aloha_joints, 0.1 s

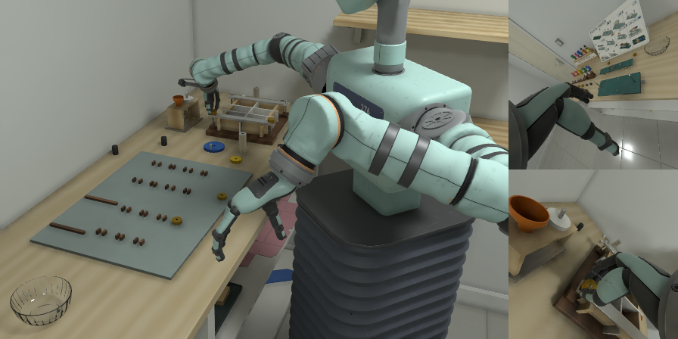R joints -30 83 11 66 86 -93 137, 127 -801 87, 0 0 -100, -70 -72 0, 17, tips 14 24 104, 20 52 105, 4 56 105. L joints 71 88 -42 113 108 -94 73, 484 314 362, 0 0 -100, -100 0 0, 81, tips 13 10 103, 18 -89 104, 3 -90 105. Torso joints 294. Base. Camera 754 893 828, -37 -79 -48, -91 42 2
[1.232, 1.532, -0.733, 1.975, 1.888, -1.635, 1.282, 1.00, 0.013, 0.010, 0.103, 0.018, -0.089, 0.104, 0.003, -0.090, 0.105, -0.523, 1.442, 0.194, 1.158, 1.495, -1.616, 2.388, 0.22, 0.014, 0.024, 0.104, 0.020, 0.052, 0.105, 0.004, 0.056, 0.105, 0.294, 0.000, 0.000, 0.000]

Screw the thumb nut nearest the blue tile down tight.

[1.230, 1.535, -0.731, 1.976, 1.888, -1.632, 1.280, 1.00, 0.013, 0.010, 0.103, 0.018, -0.089, 0.104, 0.003, -0.090, 0.105, -0.558, 1.441, 0.215, 1.181, 1.484, -1.595, 2.371, 0.03, 0.018, 0.043, 0.098, 0.019, 0.046, 0.103, 0.004, 0.043, 0.101, 0.294, 0.000, 0.000, 0.000]
